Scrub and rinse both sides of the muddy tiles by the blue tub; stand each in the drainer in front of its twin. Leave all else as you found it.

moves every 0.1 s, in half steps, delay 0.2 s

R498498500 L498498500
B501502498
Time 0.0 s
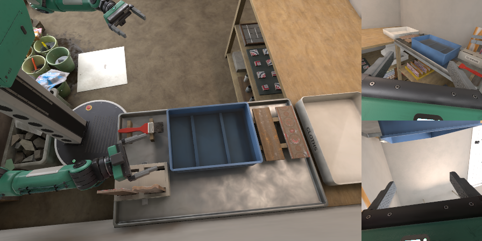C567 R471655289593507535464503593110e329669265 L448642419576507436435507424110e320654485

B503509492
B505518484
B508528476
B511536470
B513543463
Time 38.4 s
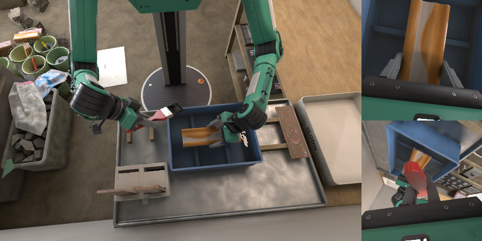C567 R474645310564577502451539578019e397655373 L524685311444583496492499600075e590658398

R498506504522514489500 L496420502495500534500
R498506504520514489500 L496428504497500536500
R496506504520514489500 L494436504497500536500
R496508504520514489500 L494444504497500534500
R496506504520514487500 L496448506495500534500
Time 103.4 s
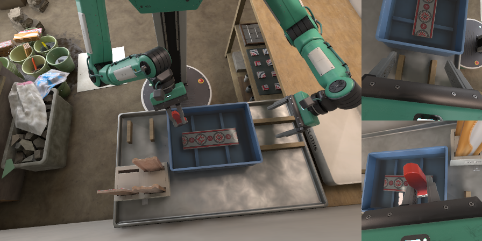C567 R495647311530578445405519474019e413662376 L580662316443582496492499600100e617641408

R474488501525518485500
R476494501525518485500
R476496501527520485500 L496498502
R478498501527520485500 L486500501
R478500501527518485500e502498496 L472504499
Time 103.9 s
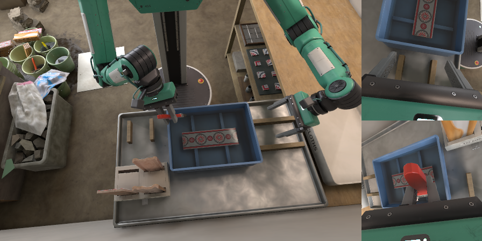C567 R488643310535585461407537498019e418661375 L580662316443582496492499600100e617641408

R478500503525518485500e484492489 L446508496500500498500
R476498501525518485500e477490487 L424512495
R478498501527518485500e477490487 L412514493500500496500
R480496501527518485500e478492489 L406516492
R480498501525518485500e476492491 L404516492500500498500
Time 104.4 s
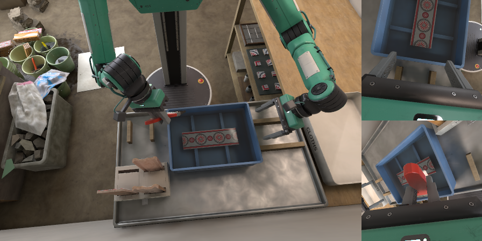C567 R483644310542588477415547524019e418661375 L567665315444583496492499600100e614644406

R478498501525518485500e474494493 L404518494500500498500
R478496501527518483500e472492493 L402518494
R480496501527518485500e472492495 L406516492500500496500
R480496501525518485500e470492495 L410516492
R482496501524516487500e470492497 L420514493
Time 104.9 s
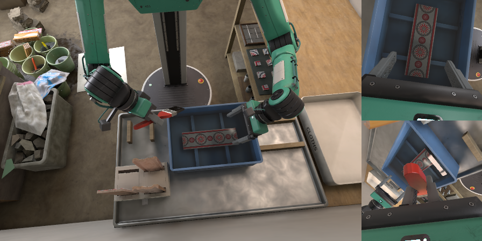C567 R478643310552585491429549551019e411659373 L541670313446584497492499600100e602651399

R488496500516512489500e474492497 L442510498
R492496502510506494500e480494497 L464504499498500498500
Re490498498 L482502501
hold
R500498502500502500500
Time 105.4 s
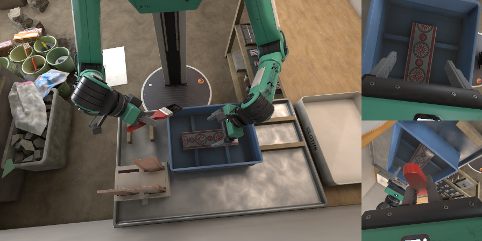C567 R474643310559581498440545566019e403657372 L524673311448585496492500600100e592654393

hold
hold
hold
hold
hold
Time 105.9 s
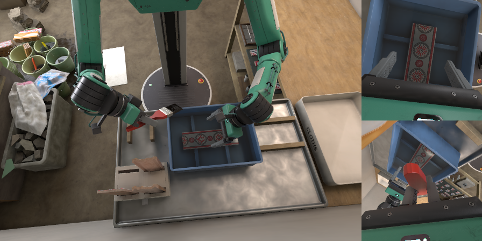C567 R474643310559581498440545566019e403657372 L524673311448585496492500600100e591654393

L502498502
hold
hold
hold
L500510502
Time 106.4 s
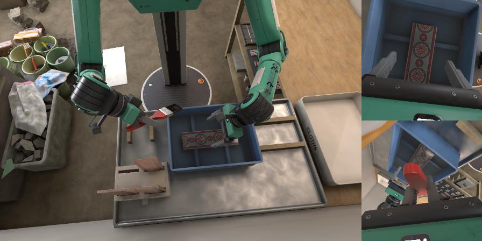C567 R474643310559581498440545566019e403657372 L524673311448585496492500600100e591654393

L498526502
L498552504
L498572504502498500500
L500576502
L500570502500500500500
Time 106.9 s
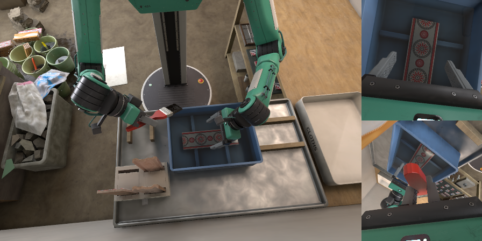C567 R474643310559581498440545566019e403657372 L524682312448585496492499600100e591656395

L498552502
L498536502
L500522502
L500512502
L500502502
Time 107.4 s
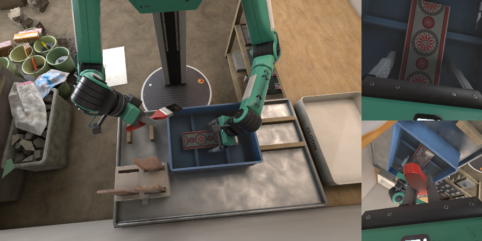C567 R474643310559581498440545566019e403657372 L524697312448585497491499600100e588659399

hold
L500498502500500500460
L500498502500500500460
L500498502500500500460
L500498502500500500460
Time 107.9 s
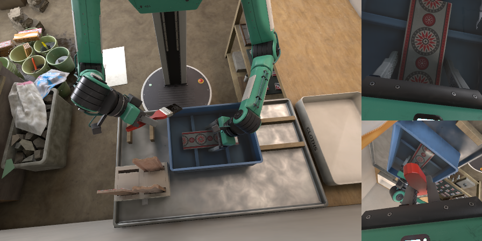C567 R474643310559581498440545566019e403657372 L524698312448585497491499600079e588660400

L500498502498500500490
L498498500498500500490
L498498502500500500490
hold
hold
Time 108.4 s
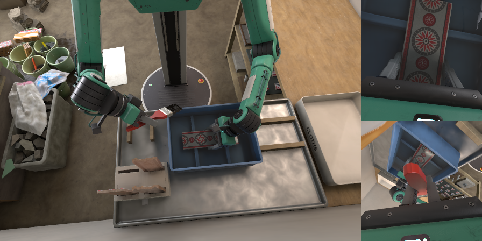C567 R474643310559581498440545566019e403657372 L524698312448585496491499600075e588660400

L500498500
hold
hold
hold
R500498502502500498500e492496496 L500492502
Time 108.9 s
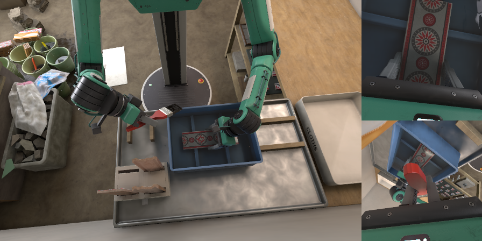C567 R474643310559581498440545566019e403657372 L524698312448585497491499600075e588660400

R498500502504502496500e484494497 L500486502
R498502504510506494500e476492499 L500474502
R498504506514510493500e470490499 L498462502
R496506504518512491500e468492501 L498452502500500504500
R496506504520512487500e468494505 L500442502498500508500
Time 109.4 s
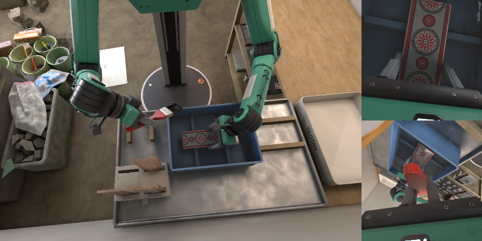C567 R474644310562579500444544570019e400656372 L524695312448585496491499600075e588659399

R496506506520514487500e470496507 L500426502499500520500
R496506506520514489500 L496412500497500530500
R498506506522514487500 L496412502497500534500
R498506504522514487500 L496416502497500534500
R498506504520514489500 L496426504495500536500
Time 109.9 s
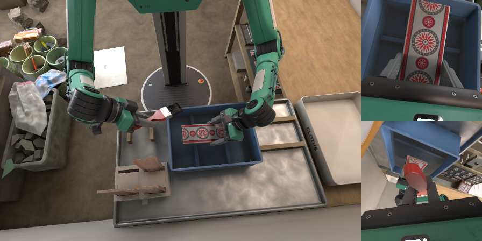C567 R473646311570571506458534584019e392655374 L524676311434575495491499600075e590658399

R498508506520514489500 L494436504495500536500
R496508506520514489500 L496442506497502536500
R496506504520514489500 L496448506497502534500
R496504502520514487500 L496452504495500534500
R498504504520514487500 L496454506495500534500
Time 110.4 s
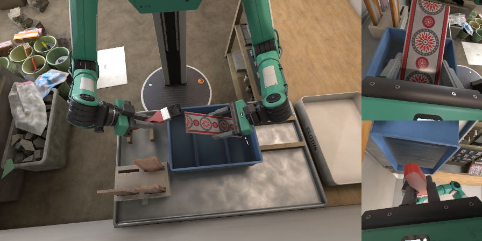C567 R473648312578562509473521594019e394659379 L523658312413549494492498600075e589660402

R502506504522514489500 L496456508497500534500
R510504504522514489500 L498456506497500536500
R524500505518514489500 L498458506497500536500
R536496507516512489500 L498458508497500536500
R546490508510506494500 L498456508495500534500
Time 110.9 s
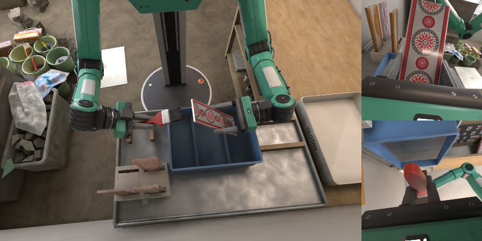C567 R474650312586550509488504599019e397663385 L522646313402518493492499600075e583665405

R548490508504502498500 L500458506495500534500
R548488506 L500460506497500534500
R548488506 L500462506497500530500
R546486508 L498470506497500522500
R542488508 L500480504499500514500
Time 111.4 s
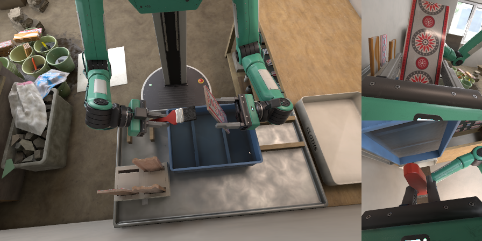C567 R487648313588546508492498600019e405665385 L522635314401485492492499600075e573669408

R536488507 L498490504
R528490503 L498496504500500502500
R520492503
R516492503
R510494504
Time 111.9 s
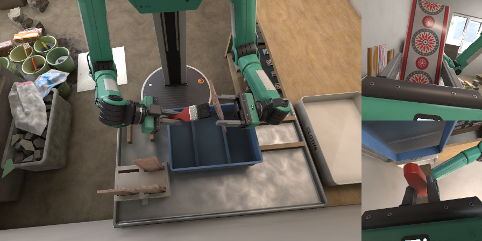C567 R497645314588547508492498600019e411665382 L522632315403476492493499600075e569670408

R504496504
hold
R500498502
hold
hold
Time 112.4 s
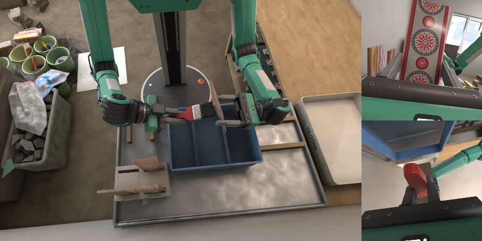C567 R499645314588547508492498600019e413665382 L522632315403476492493499600075e569670408

hold
hold
hold
hold
hold
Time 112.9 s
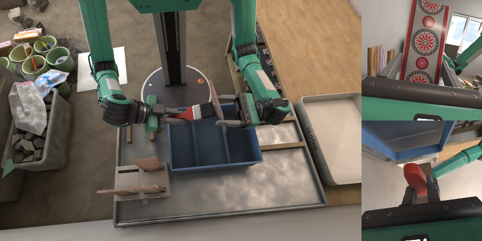C567 R499645314588547508492498600019e413665382 L522632315403476492493499600075e569670408

R502498504500502500500
R506500504
R508500504
R506498504
R506496504
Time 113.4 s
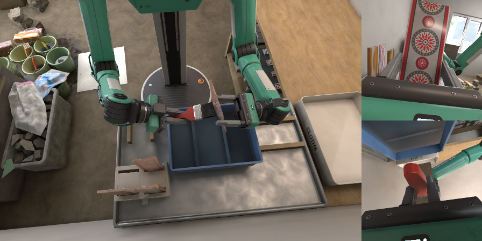C567 R500645315588547507493498600019e413665382 L522632315403476492493499600075e569670408

R506496504
R504496502
R504496502
R504496502
R498498502
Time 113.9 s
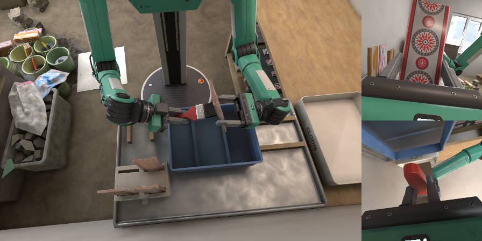C567 R502645315588547508493498600019e415665382 L522632315403476492493499600075e569670408

hold
hold
hold
hold
hold
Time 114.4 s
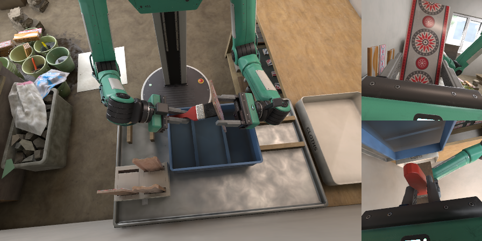C567 R502645315588547507493498600019e415665382 L522632315403476492493499600075e569670408

R508520504
R518546505
R524568509
R529580513
R531584513
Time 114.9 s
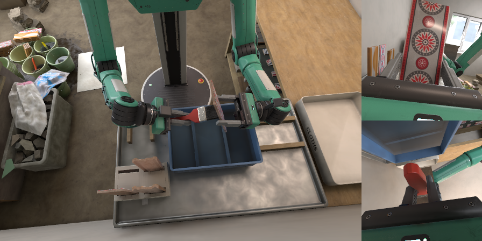C567 R504651315588546508493498600019e415666384 L523632315403476493493499600075e569670408

R526576511
R516548509
R506514506
hold
R500498502
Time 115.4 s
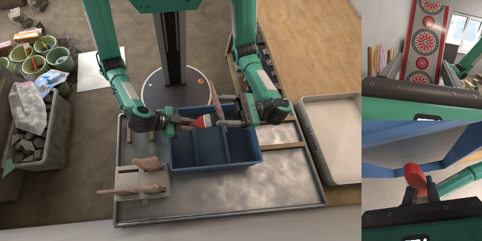C567 R510669317588546508493498600019e418670391 L523632315403477493493499600075e570670408

R500498496
R501498472
R500490452
R489460464
R476426491
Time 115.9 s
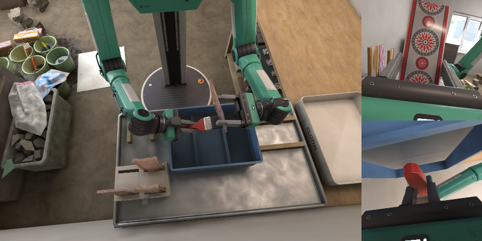C567 R511669313588547508492498600019e419669389 L522632315403477493493499600075e570670408

R468406507
R468404509
R468404505500500498500
R470404499
R470404495
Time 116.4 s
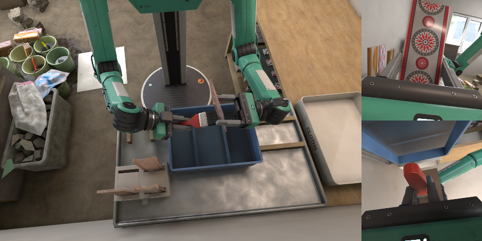C567 R504649311588547507493498600019e416665381 L522632315403476493493499600075e569670408

R470404493
R472408493
R474414495
R484446497
hold
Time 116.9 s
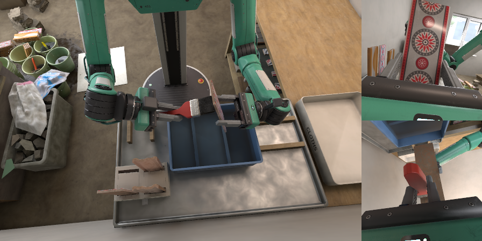C567 R496624309588547507493498600019e414657370 L522632315403476492493499600075e569670408

R500496502
hold
hold
hold
R497498530
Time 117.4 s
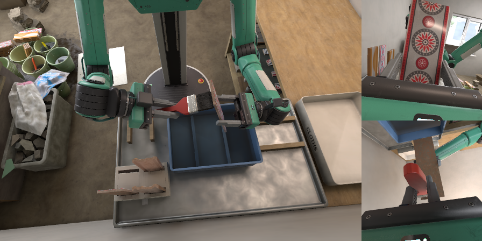C567 R495619308588546507493498600019e413654367 L522632315403476492493499600075e569670408

R496504554
R508536544
R523570515
R530588497
R530590495
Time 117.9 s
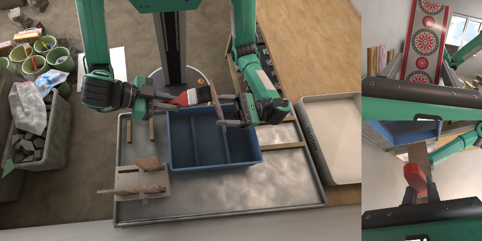C567 R496625316588546507493498600019e412659372 L522632315403476493493499600075e569670408

R530590499
R530594505
R528592509
R529588513
R529586513
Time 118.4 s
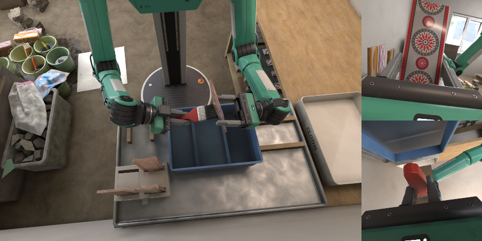C567 R503648315588546508492498600019e414666383 L522632315403476493493499600075e569670408

R526582507
R519548479
R508508454
R491458464
R476424491
